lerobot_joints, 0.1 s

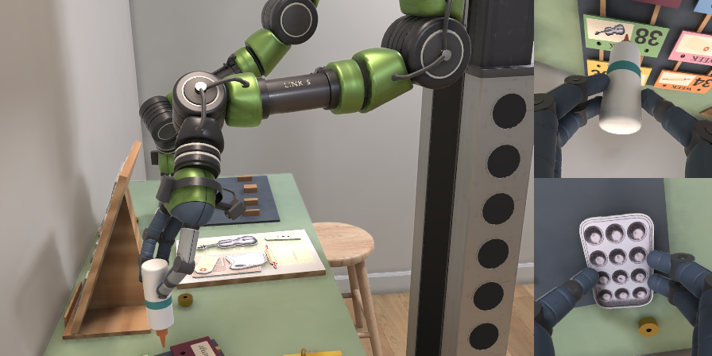R joints -8 14 48 -38 -80 -59, 482 -235 38, 0 0 -100, 19 98 0, 42, tips 0 -30 145, 12 29 146, -12 29 146. L joints 8 -5 92 -46 -77 -62, 493 366 173, 41 14 -90, -33 94 0, 25, tips 0 22 145, 12 -20 147, -12 -21 147. Torso joints 845. Base. Camera 447 1049 540, -13 -93 -33, -99 15 -2
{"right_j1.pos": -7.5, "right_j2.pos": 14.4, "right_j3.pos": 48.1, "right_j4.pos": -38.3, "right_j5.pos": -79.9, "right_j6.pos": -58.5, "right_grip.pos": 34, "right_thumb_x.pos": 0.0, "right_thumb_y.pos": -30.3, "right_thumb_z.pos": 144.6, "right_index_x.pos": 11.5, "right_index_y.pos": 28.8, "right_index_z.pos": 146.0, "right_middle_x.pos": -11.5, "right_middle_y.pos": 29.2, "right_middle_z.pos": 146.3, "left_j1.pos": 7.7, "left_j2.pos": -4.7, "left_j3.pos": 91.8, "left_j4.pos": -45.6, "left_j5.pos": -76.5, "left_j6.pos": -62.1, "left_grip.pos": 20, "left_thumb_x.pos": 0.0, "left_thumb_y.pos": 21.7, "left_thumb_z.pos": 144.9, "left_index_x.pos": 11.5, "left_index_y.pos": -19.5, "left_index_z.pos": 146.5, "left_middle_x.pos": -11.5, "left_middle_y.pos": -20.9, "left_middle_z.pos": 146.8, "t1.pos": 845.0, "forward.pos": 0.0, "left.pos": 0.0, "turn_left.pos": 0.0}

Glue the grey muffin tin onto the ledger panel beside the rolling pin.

{"right_j1.pos": -7.5, "right_j2.pos": 14.5, "right_j3.pos": 47.9, "right_j4.pos": -38.2, "right_j5.pos": -79.8, "right_j6.pos": -58.5, "right_grip.pos": 21, "right_thumb_x.pos": 0.0, "right_thumb_y.pos": -23.4, "right_thumb_z.pos": 143.4, "right_index_x.pos": 11.5, "right_index_y.pos": 24.0, "right_index_z.pos": 145.1, "right_middle_x.pos": -11.5, "right_middle_y.pos": 23.3, "right_middle_z.pos": 145.3, "left_j1.pos": 7.7, "left_j2.pos": -4.7, "left_j3.pos": 91.8, "left_j4.pos": -45.6, "left_j5.pos": -76.6, "left_j6.pos": -62.1, "left_grip.pos": 8, "left_thumb_x.pos": 0.0, "left_thumb_y.pos": 6.3, "left_thumb_z.pos": 139.3, "left_index_x.pos": 11.5, "left_index_y.pos": -6.6, "left_index_z.pos": 141.8, "left_middle_x.pos": -11.5, "left_middle_y.pos": -8.6, "left_middle_z.pos": 143.3, "t1.pos": 844.9, "forward.pos": -0.1, "left.pos": 0.0, "turn_left.pos": 0.0}
